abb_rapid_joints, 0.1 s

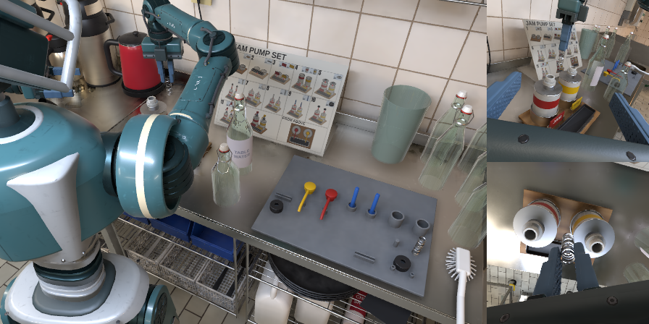R joints 103 15 -99 59 -76 91 40, 577 -93 253, 0 1 -100, 6 -100 -1, 16. L joints 67 66 -76 98 -12 45 -94, 498 167 273, 24 -97 -10, -97 -24 -1, 110. Torso joints 507. Base. Camera -400 -401 819, 73 6 -68, 7 -100 0
T_ROB_R: MoveAbsJ [103.0,14.7,-99.0,59.4,-75.8,91.4,40.3], vmax, fine, tool0;
T_ROB_R: g_MoveTo 16.3;
T_ROB_L: MoveAbsJ [66.8,66.1,-76.3,97.6,-11.9,45.1,-93.9], vmax, fine, tool0;
T_ROB_L: g_MoveTo 110.0;
Set_torso [507.4];
Set_base [0.0,0.0,0.0];

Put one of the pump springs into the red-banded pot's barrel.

T_ROB_R: MoveAbsJ [101.7,6.7,-98.4,52.7,-76.2,90.9,38.2], vmax, fine, tool0;
T_ROB_R: g_MoveTo 0.0;
T_ROB_L: MoveAbsJ [66.8,66.1,-76.3,97.7,-12.0,45.0,-93.9], vmax, fine, tool0;
